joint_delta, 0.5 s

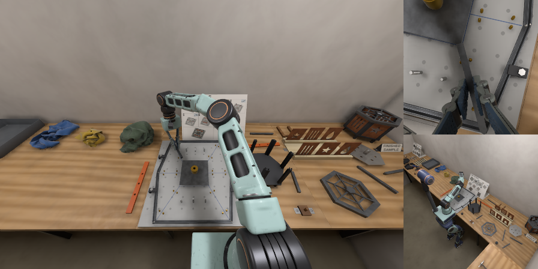R joints -5 71 58 55 -47 91 21, 537 287 916, -26 -9 -96, -48 88 4, 12. Torso joints 371. Base. Camera 3 135 1512, 73 0 -69, 0 -100 0

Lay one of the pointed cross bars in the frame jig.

R488507483504490488517488 B500500500
